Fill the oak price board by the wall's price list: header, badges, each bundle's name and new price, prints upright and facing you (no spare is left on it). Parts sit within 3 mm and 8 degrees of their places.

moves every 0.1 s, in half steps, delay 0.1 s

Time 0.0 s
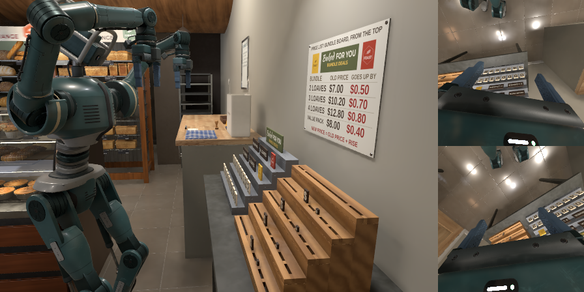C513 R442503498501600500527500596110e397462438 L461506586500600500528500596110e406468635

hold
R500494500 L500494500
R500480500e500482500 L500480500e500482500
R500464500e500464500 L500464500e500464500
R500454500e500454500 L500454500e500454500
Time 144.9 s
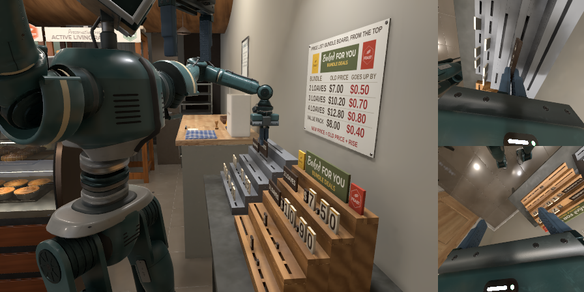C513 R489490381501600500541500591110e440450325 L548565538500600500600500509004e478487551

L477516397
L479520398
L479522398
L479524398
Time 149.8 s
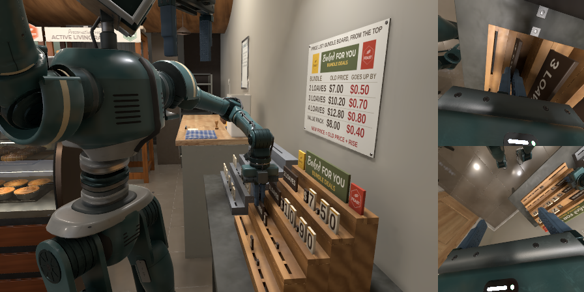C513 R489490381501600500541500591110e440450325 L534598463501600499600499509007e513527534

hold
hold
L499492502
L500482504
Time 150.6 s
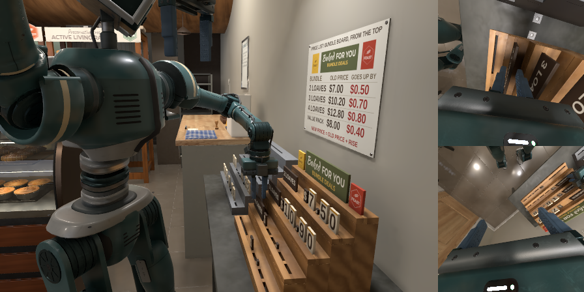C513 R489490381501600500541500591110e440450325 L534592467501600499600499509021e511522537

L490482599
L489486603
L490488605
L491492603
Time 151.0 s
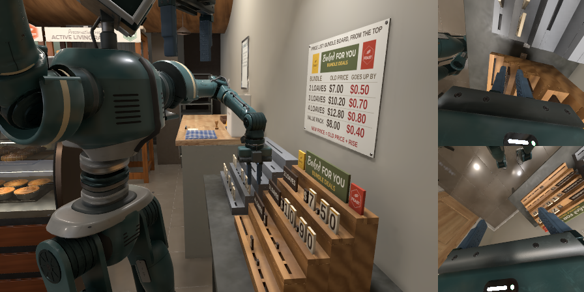C513 R489490381501600500541500591110e440450325 L532587487501600499600499509021e497503547

L490496605502500501500e439432509
L490496605e443442504
L492498606e449450500
L489502607
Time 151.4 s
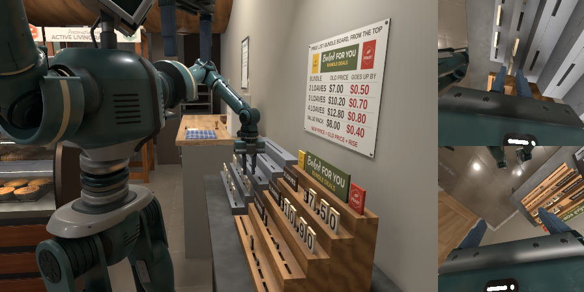C513 R489490381501600500541500591110e440450325 L530586509501600500600499509021e484487550

L491506602
L492508595
L493510581
L494512566
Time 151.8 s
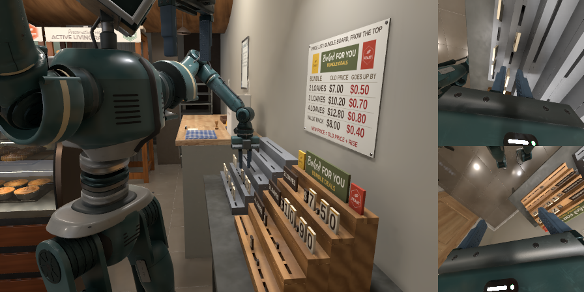C513 R489490381501600500541500591110e440450325 L528587531501600500600499509021e476480549

L496514544
L498512527
L500506511
hold
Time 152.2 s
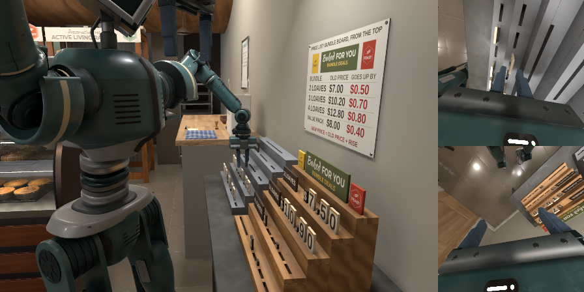C513 R489490381501600500541500591110e440450325 L527589542501600500600499509021e475480550

hold
hold
hold
L500512500
L500522500
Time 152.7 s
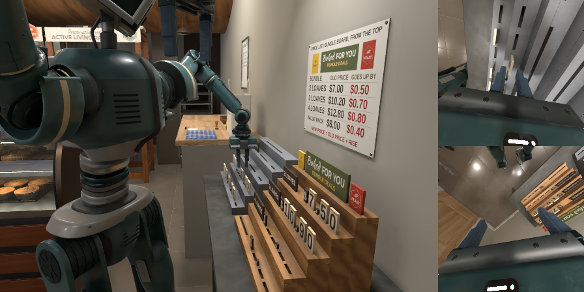C513 R489490381501600500541500591110e440450325 L527590542501600500600499509021e475480550

L500530500
L500532500
L498526499
L499516502500500500478
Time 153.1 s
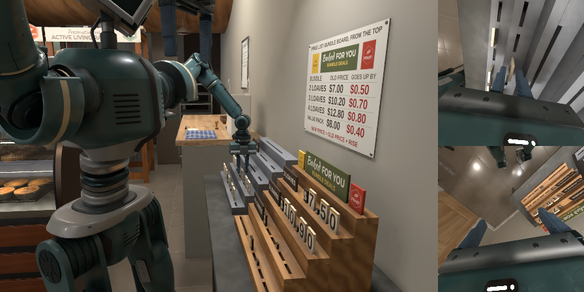C513 R489490381501600500541500591110e440450325 L527596542501600500600499509021e478483550

L500508500
L500506500
hold
hold
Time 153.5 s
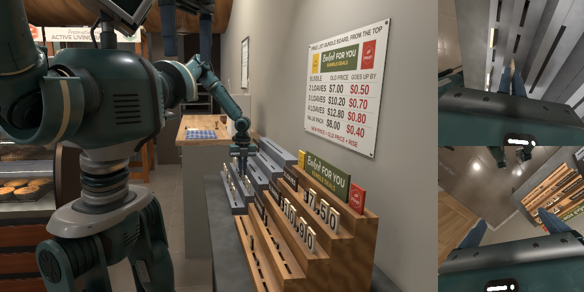C513 R489490381501600500541500591110e440450325 L527598542501600500600499509005e480485550

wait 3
L500490500
L500476500
L501452498
L502434490
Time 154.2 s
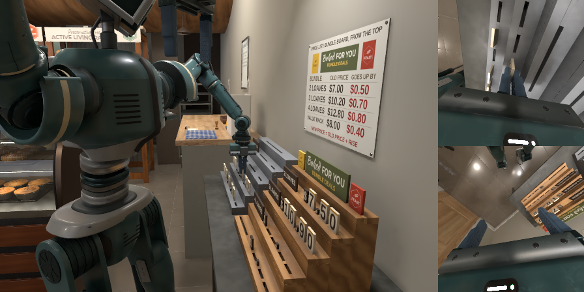C513 R490490381501600500541500591110e440450325 L527596543501600500600499509004e478483550

L501434470
L502444449
L506458423e494492498
L508468405e510506502
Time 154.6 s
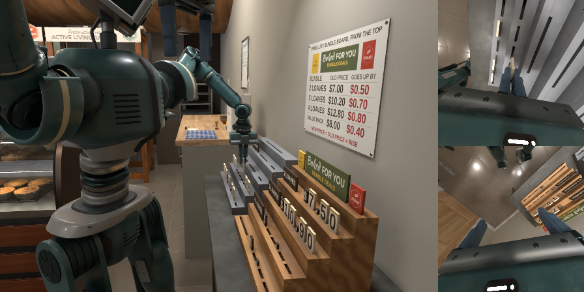C513 R489490381501600500541500591110e440450325 L527582536501600500600499509004e473477549

L508474394
L507478391
L508482390498500499500
L510486390497500497500
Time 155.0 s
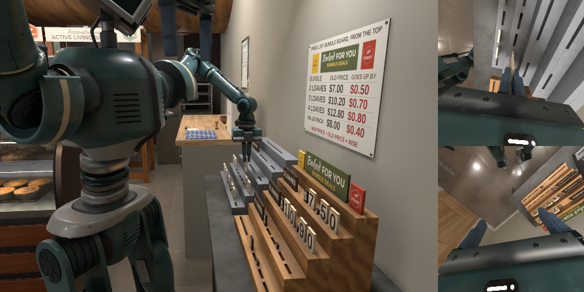C513 R489490381501600500541500591110e440449325 L529576515501600500600499509004e477479549

L510490388496500494500
L510492388494500493500
L512494389493500491500
L512496389493500491500
